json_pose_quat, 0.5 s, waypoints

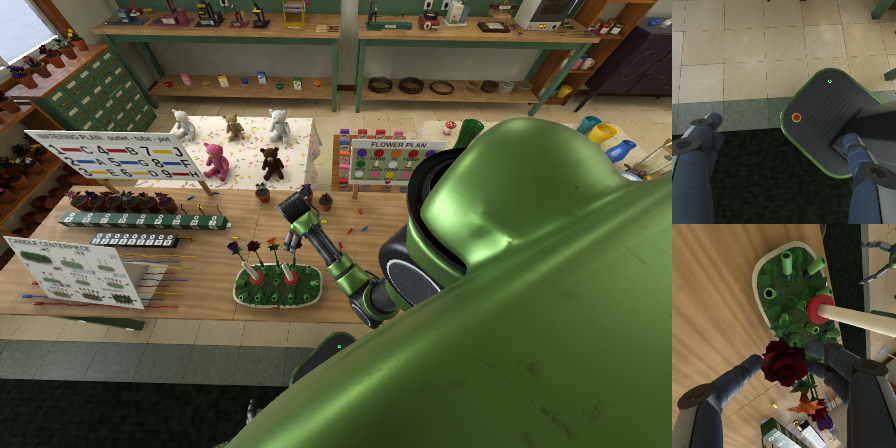R 497 -199 1045, -4 37 -93, -42 84 35, 46, tips 0 -32 145, 12 31 146, -12 32 146. L 160 231 706, 30 -34 -89, -78 -62 -3, 126, tips 0 75 145, 12 -74 147, -12 -74 147. Base. Head -42 57. Camera 109 -53 1810, 39 -36 -85, -67 -75 1
{"right": {"position": [0.497, -0.199, 1.045], "rotation": [0.024, -0.214, 0.958, 0.189], "gripper": 0.046, "thumb": [0.000, -0.032, 0.145], "index": [0.012, 0.031, 0.146], "middle": [-0.012, 0.032, 0.146]}, "left": {"position": [0.160, 0.231, 0.706], "rotation": [0.091, 0.873, -0.427, 0.217], "gripper": 0.126, "thumb": [0.000, 0.075, 0.145], "index": [0.012, -0.074, 0.147], "middle": [-0.012, -0.074, 0.147]}, "base": [0.000, 0.000, 0.000], "head": [-0.729, 1.000]}

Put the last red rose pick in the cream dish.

{"right": {"position": [0.495, -0.194, 1.031], "rotation": [0.024, -0.213, 0.958, 0.189], "gripper": 0.031, "thumb": [0.000, -0.024, 0.143], "index": [0.012, 0.024, 0.145], "middle": [-0.012, 0.025, 0.145]}, "left": {"position": [0.159, 0.231, 0.705], "rotation": [0.091, 0.872, -0.428, 0.218]}, "head": [-0.722, 1.000]}
